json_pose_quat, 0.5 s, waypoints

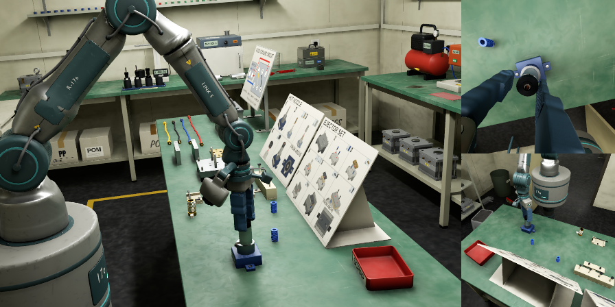R 515 104 113, 0 0 -100, -41 -91 1, 44. Base. Camera 475 -1077 684, 2 95 -30, 100 -4 -7
{"arm": {"position": [0.515, 0.104, 0.113], "rotation": [0.002, 0.978, -0.210, -0.002], "gripper": 0.044}, "base": [0.000, 0.000, 0.000]}

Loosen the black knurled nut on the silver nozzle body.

{"arm": {"position": [0.503, 0.115, 0.113], "rotation": [0.002, 0.787, -0.617, -0.002]}}
